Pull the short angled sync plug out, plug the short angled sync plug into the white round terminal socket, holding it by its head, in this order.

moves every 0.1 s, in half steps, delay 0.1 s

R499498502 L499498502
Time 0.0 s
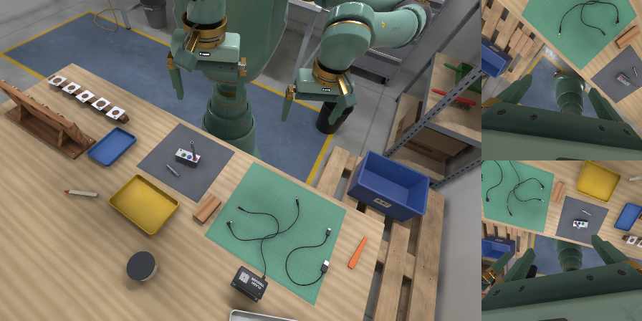C557 R486587342500600500400500504110e441539399 L545607349500600500400500504110e602566393

B501500497
B505500488
R500500500 B510500477
B514500467
B517499459
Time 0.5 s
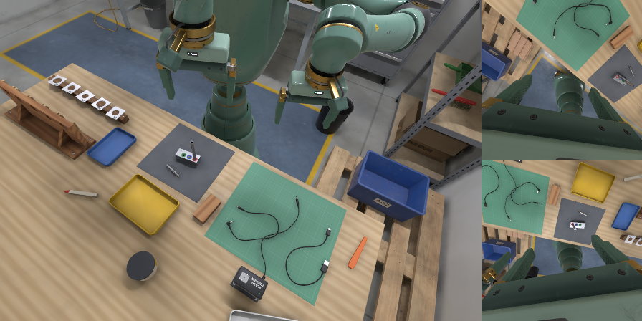C557 R478587340500600500401500510110e436539399 L537607343500600500401500510110e596566383

B520499452
B522499448
L500500500 B522499447
B521499450
B519499455
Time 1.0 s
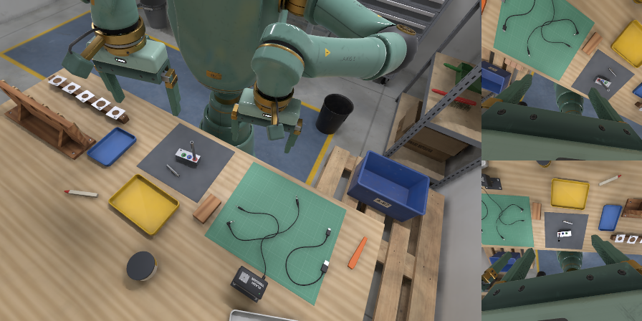C557 R450587334500600500404500528110e420539400 L509607326500600501404500528110e575566356

B516499464
B512500473
B507500484
hold
hold
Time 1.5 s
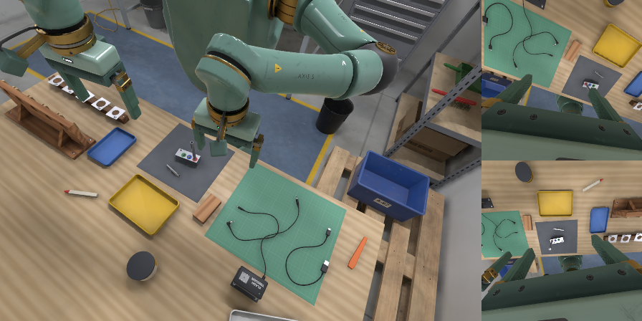C557 R438587334500600500407500536110e413539402 L496607321500600501407500536110e563566345

hold
hold
hold
L513508485496502501500
L531518470492504504500
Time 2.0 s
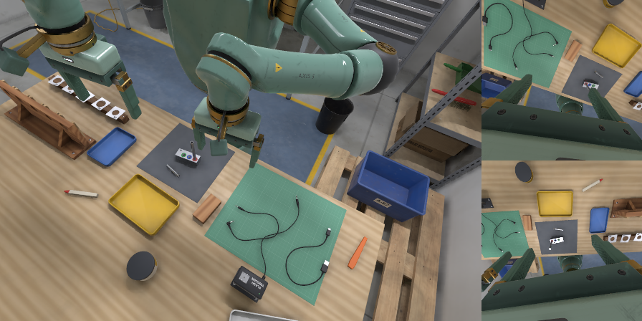C557 R438587334500600500407500536110e413539402 L497608320500600499407500537110e564567345

L548530450487504506500
L559538435483506507494
L561546427480508508500
L559548427480508508488
L557550426480506508500
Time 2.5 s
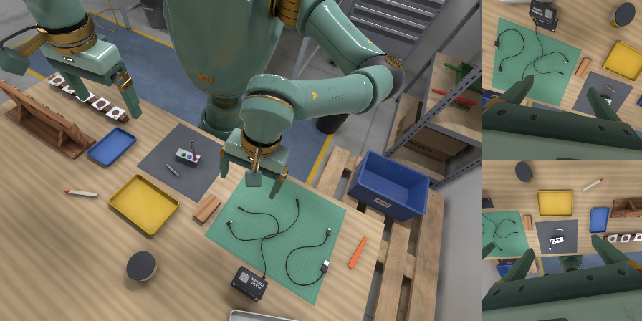C557 R438587334500600500407500536110e413539402 L511619303492599486409499542094e575576350

L554552425480506508489
L550556424479508508500
L544560424478508510490
L535564425480508510500
L526566426480506508496
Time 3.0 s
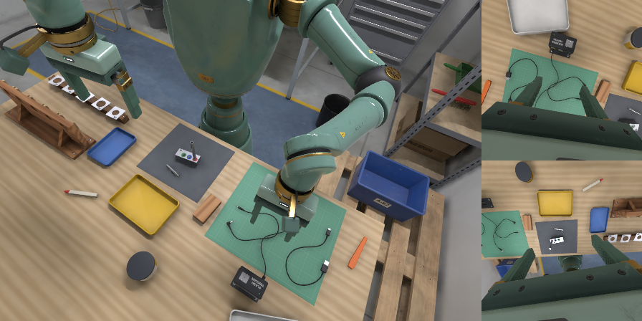C557 R438587334500600500407500536110e413539402 L523634283483594471413499549073e580585354

L512562437484504505500
L501554452488504505500
L494542467
L493530477
L494518487
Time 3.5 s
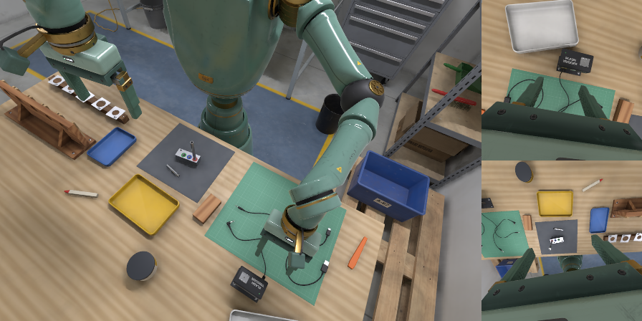C557 R438587334500600500407500536110e413539402 L524648271479591464414500551069e574592353

L496510494
L499504497
hold
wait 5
L497498501
hold
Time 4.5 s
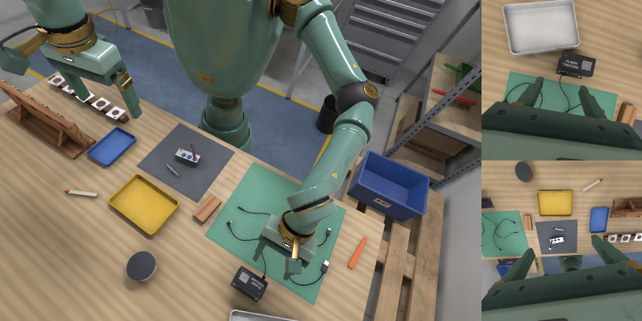C557 R438587334500600500407500536110e414539402 L524649270479591464414500551069e572593352

hold
hold
L497508497500500500483
L494520494500500500466
L492524491
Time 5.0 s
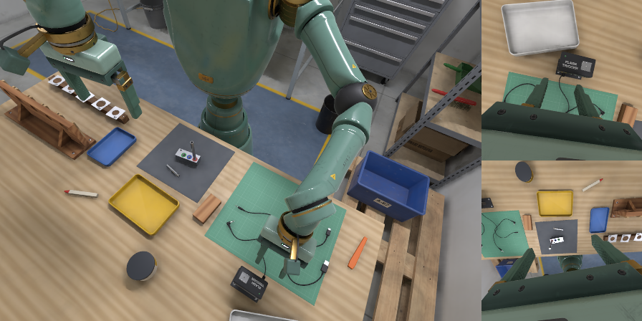C557 R438587334500600500407500536110e414539402 L523651269479591464414500551035e570594352

L492522491500500500489
L492520491
L494516492498500499495
L494510492
L497506495
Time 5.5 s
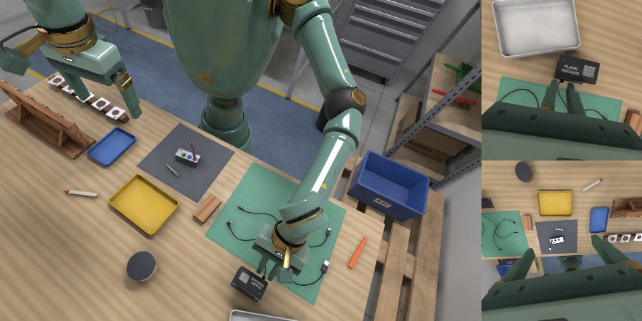C557 R438587334500600500407500536110e414539402 L521657267479591464414500551019e566596351

L499502497
L500500500
hold
L499498502500500500481
hold
hold
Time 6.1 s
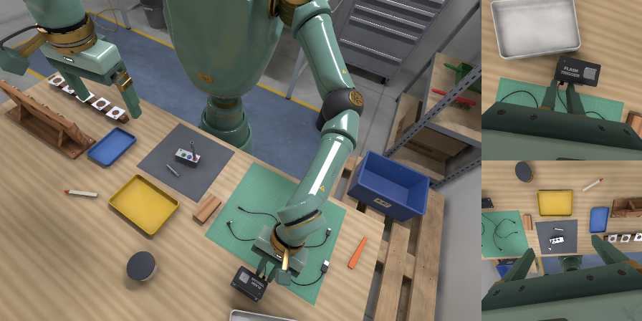C557 R438587334500600500407500536110e414539402 L521657266479591463414500551006e565596350

hold
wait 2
L500498506
L503498509
L507498517
L508498520
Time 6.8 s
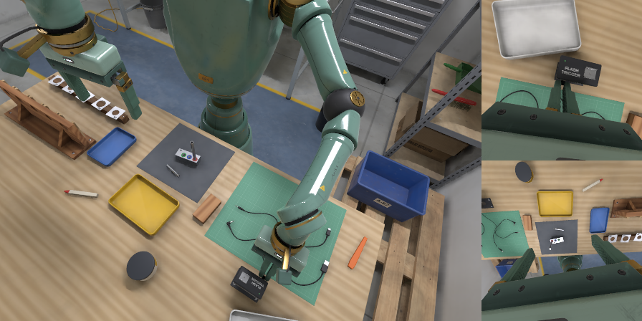C557 R438587334500600500407500536110e413539402 L521657266479590463414500551006e567596351

L505498518
L500500515
L493500515
L486498512
L482498509
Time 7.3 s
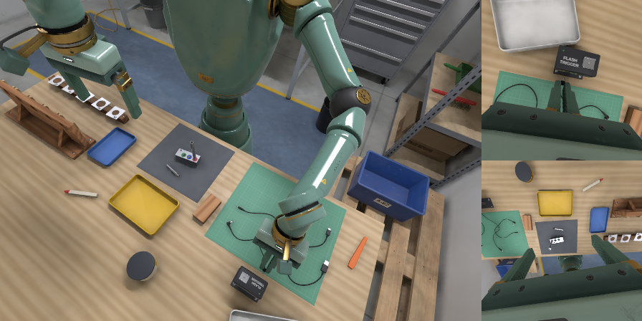C557 R438587334500600500407500536110e413539402 L521657271479591463414500551006e570596353

L482498503
L486498498
L490498497
hold
hold
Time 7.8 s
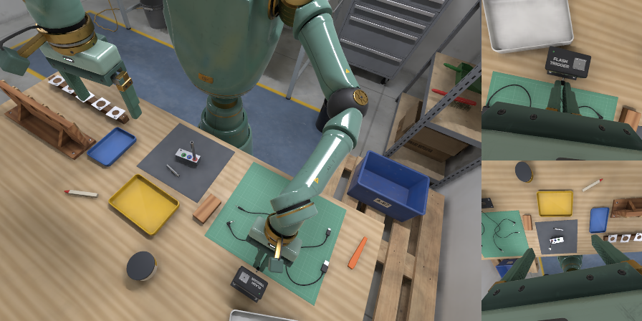C557 R438587334500600500407500536110e413539402 L517657271479591464414500551006e568596352

hold
L497500497
L496500492
L496498492
L496498494
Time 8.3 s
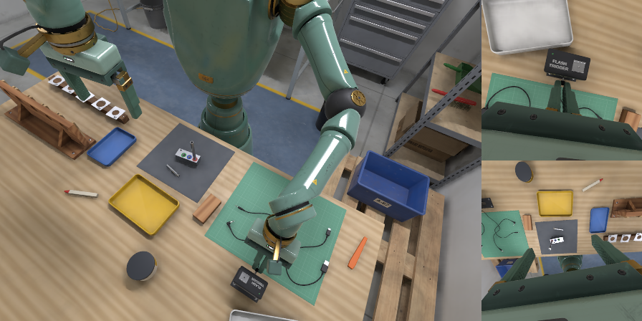C557 R438587334500600500407500536110e414539402 L517657270479591464414500551006e566597351

L494498492
L495498490
L493498489
L494498487
L494498487
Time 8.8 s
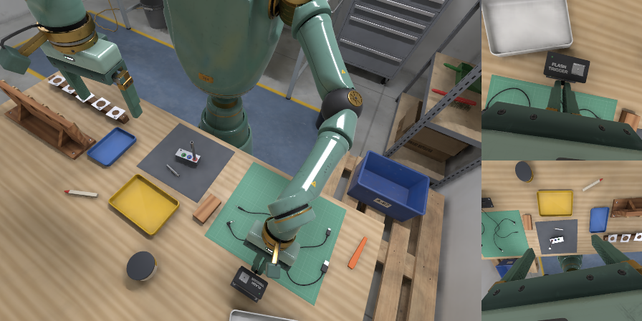C557 R438587334500600500407500536110e414539402 L516657269479591464414500551006e564597350

L493498489
hold
hold
hold
L496498492
L497498497
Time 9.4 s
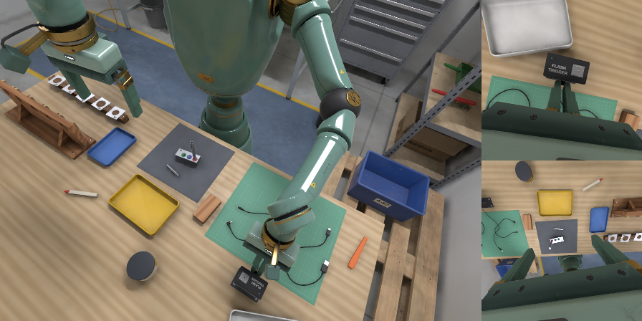C557 R438587334500600500407500536110e414539402 L516657269479591465414500551006e563597350

L498498499
L498498499
L497498501
hold
hold
hold
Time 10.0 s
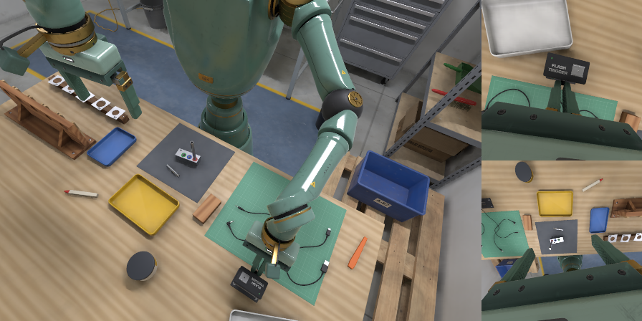C557 R438587334500600500407500536110e413539402 L516657269479591463414500551006e565597351

L499498502
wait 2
L501498503500500500522
hold
L501498503
hold
L501494504500500500508
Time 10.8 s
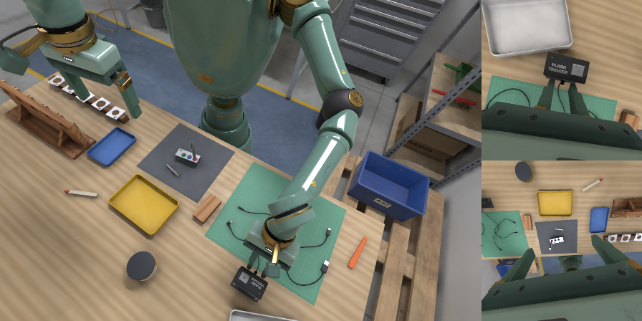C557 R438587334500600500407500536110e413539402 L516657269479591464414500551028e565597351

L505486510
L510472516500500500515
L512460521
L514448523500500500524
L515436526
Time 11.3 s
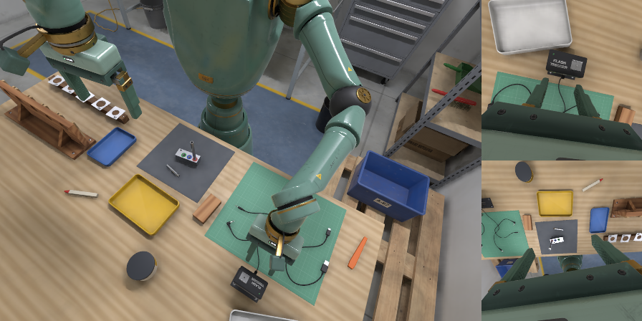C557 R438587334500600500407500536110e414539402 L518650273479591463414500551065e572593353

L516428528502500501523
L516424528
L514432523500500500511
L509446518
L505464512
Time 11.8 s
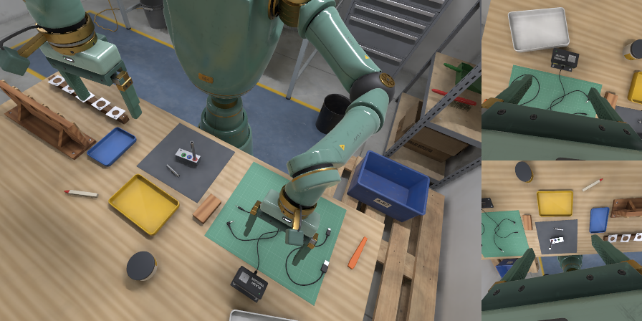C557 R438587334500600500407500536110e413539402 L522632279479590463414501551110e581586355

hold
hold
hold
hold
hold
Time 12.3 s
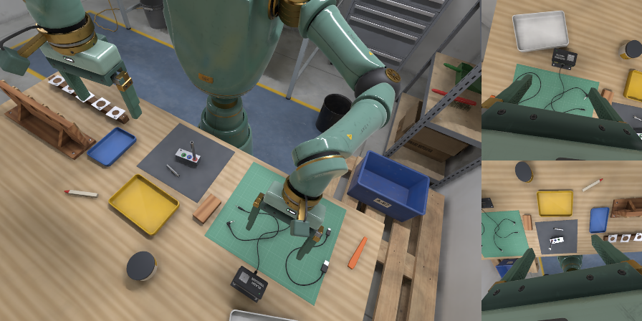C557 R438587334500600500407500536110e413539402 L522629280479591463414500551110e581585355

hold
hold
hold
hold
hold
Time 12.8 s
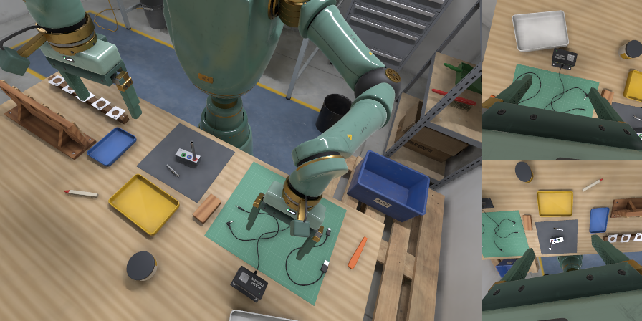C557 R438587334500600500407500536110e414539402 L522629280479591463414500551110e581585355

done
